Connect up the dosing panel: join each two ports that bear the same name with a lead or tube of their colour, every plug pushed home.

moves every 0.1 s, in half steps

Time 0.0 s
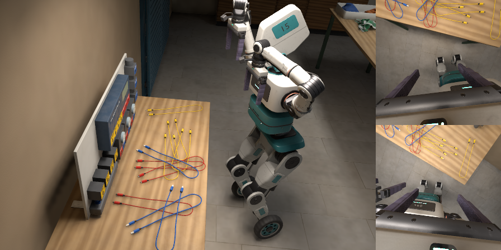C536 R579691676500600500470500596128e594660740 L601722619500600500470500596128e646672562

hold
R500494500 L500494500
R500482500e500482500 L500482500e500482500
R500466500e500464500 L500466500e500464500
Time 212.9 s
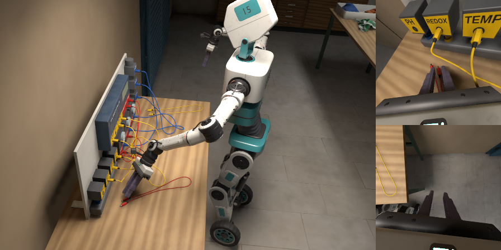C536 R553771799476597506526500597032e644712795 L452809527450574455457524587022e544716538

L500518500
L500514500
L499508502
L497504508504500501500
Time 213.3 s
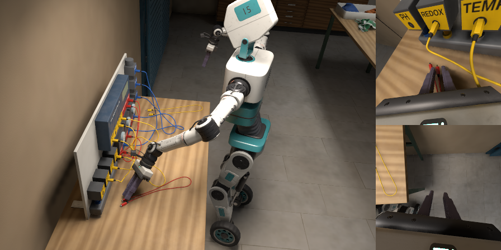C536 R553771799476597506526500597032e644712795 L452812527451574453457526586022e541716540

L497504509516500508500
L495504509529500514500
L496506507531502515500
L496506507525500513478
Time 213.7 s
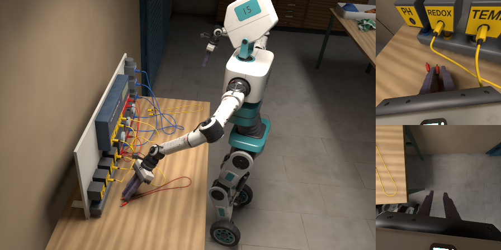C536 R553771799476597506526500597032e644712795 L451813529445576467456507589022e546716537

L499504504515500507500
hold
hold
hold
hold
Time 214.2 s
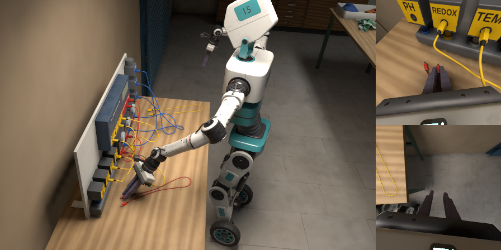C536 R553771799476597506526500597032e644712795 L451814529442577471456500590012e548716536

hold
hold
L502490501
L505478504
L513458504500502500500
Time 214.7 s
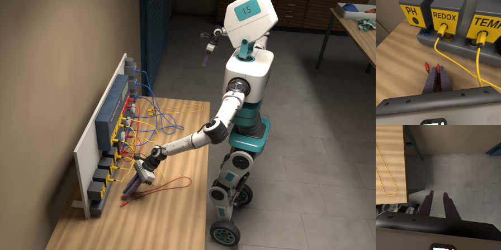C536 R553771799476597506526500597032e643712795 L452810530442577472456500590012e550715535

L521438507500504500500
L531418508500506500500
L540402511500508500500
L551394513500510500500
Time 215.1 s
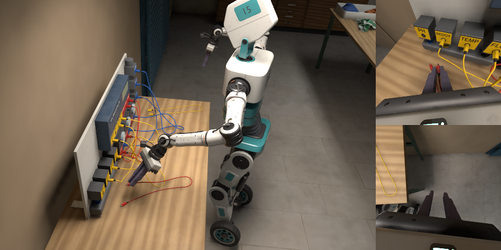C536 R553771799476597506526500597032e643712795 L460791532441577474461500592012e565714531

L553392518500512500500
L548398533500514500500
L541406549499514502500
L530416573499514502500
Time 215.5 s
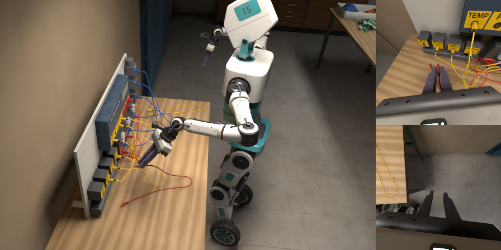C536 R553771799476597506526500597032e643712795 L470769541438576480470501595012e582712530

L524424592499516504500
L518428603501518504500e498506499
L517430607501518504500e482510498
L514436610501516504500e463504498
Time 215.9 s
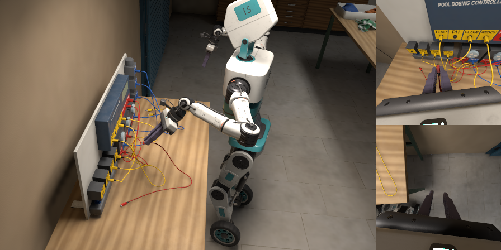C536 R553771799476597506526500597032e643712795 L474753563433573488483501598012e582713530

L507446612501516503500e442500498
L494466614500518500500e417496504
L480488616501516498500e397494512
L469506618501516496500
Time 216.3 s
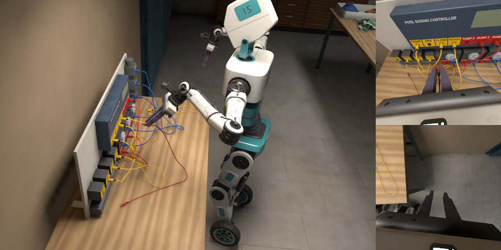C536 R553771799476597506526500597032e643712795 L473746585432573495493500600012e565712531

L461520618501516496500
L456524614501514496500
L453524604502512494500
L446518581501510496500
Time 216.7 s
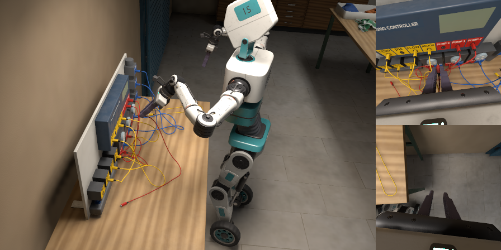C536 R553771799476597506526500597032e643712795 L462752612436577503505500600012e538712541

L442512554501508498500
L446506528
L454500510
L472498503
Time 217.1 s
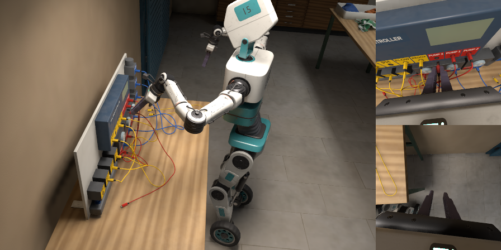C536 R553771799476597506526500597032e643712795 L451753618436577505507500600012e528713548

L487500500
L496500499
L498500499
hold
hold
